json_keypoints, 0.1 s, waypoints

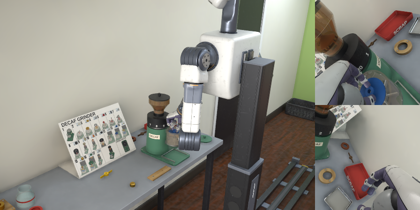R 437 -371 292, 0 0 -100, 82 57 0, 26, tips 15 26 124, 24 67 125, 7 67 125, -10 40 66, -21 39 60. L 324 -23 180, 0 0 -100, -99 16 0, 5, tips 16 -36 124, 16 -68 125, 6 -45 64, -10 -42 57, -22 -41 52. Base. Camera -642 1353 961, 58 -73 -36, -77 -63 3
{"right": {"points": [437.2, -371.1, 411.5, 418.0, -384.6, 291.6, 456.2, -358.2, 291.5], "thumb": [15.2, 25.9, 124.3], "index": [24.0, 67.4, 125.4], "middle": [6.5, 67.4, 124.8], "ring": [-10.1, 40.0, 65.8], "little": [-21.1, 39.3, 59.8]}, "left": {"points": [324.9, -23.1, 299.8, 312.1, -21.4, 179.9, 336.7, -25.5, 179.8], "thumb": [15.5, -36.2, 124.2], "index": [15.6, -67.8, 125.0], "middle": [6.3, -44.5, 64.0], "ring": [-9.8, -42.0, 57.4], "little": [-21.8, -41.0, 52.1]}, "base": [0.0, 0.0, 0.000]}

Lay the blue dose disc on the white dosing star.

{"right": {"points": [438.1, -370.2, 411.7, 418.8, -383.5, 291.7, 457.0, -356.8, 291.7], "thumb": [15.2, 26.0, 124.3], "middle": [6.5, 67.3, 124.8], "ring": [-10.1, 40.0, 64.9], "little": [-21.2, 39.1, 58.3]}, "left": {"points": [324.7, -22.7, 296.0, 314.3, -21.5, 176.0, 334.0, -24.9, 175.9], "thumb": [15.6, -42.2, 122.4], "index": [16.4, -60.9, 123.5], "middle": [6.3, -44.6, 63.9], "ring": [-9.8, -40.8, 58.6], "little": [-21.2, -40.0, 53.0]}, "base": [0.0, -0.1, 0.000]}
